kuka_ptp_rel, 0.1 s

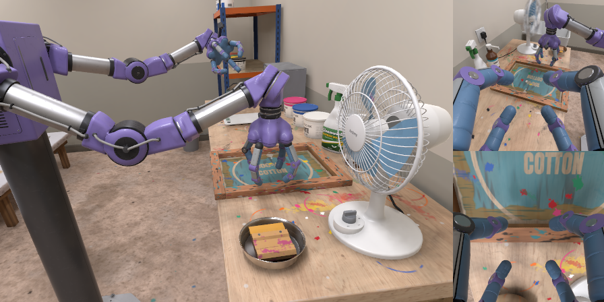R joints 51 6 59 62 -143 109, 735 -314 73, 1 4 -100, 56 -83 -3, 93, tips 0 -56 179, 56 0 179, 0 56 179, -57 0 179. L joints 68 16 42 123 -126 107, 794 199 345, 13 -93 -34, -66 -33 67, 70, tips 0 45 179, 45 0 179, 0 -45 179, -45 0 179. Camera 409 -1011 485, 24 88 -40, 96 -29 -6

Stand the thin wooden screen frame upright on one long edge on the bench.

R: PTP_REL {A1 -0.25, A2 -0.06, A3 -0.30, A4 -0.89, A5 1.12, A6 -0.86}
R: GRIP(93.9)
L: GRIP(70.1)
